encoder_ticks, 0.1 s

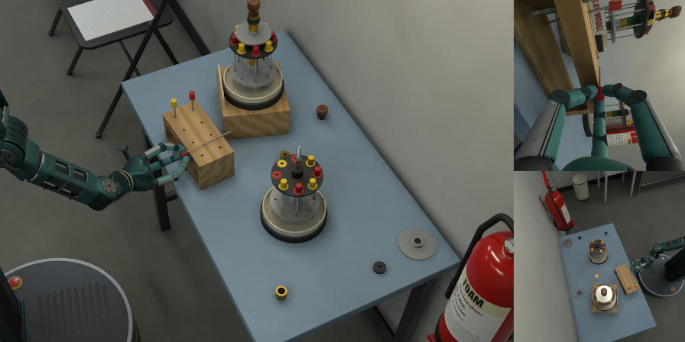R joints 9 -2 49 88 -45 -75, 477 84 101, 95 30 0, 19 -61 77, 10, tips 0 -12 152, 12 7 153, -12 7 153. Torso joints 818. Base. Camera 362 -1072 1503, 16 60 -79, 97 -25 1
2146,2027,2605,3055,1537,1196,10,0,-12,152,12,7,153,-12,7,153,818,0,0,2048

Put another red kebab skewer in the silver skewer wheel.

2146,2027,2604,3055,1537,1196,7,0,7,141,-11,-6,135,14,-7,135,818,0,0,2048
